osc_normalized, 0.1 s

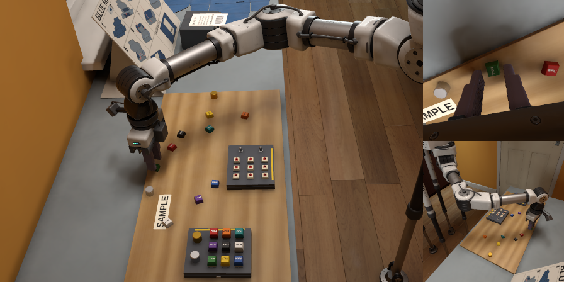R 830 -6 41, -1 0 -100, -21 -98 0, 27. Base. Camera 570 855 885, 10 -73 -67, -99 -5 -9

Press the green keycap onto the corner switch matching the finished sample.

[-0.001, -0.001, -0.012, 0.000, 0.000, 0.000, 0.52, 0.000, 0.000, 0.000]
